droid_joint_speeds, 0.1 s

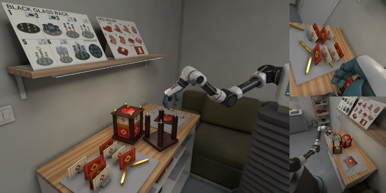R joints 60 14 65 -3 -91 15, 650 -395 349, -1 0 -100, 90 -45 -1, 16, tips 15 31 124, 24 62 125, 6 62 125, -10 40 67, -21 39 60. Torso joints 443. Base. Camera 1265 261 724, -52 -79 -33, -84 55 0

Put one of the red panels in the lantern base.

[0.49, -0.27, -0.92, -0.48, 0.30, 0.54, 0.96, -0.013, -0.136, 0.055, 0.010, 0.060, 0.017, 0.010, 0.061, 0.028, 0.000, 0.000, 0.019, -0.008, 0.000, 0.018, 0.000, 0.000, 0.000, 0.00]
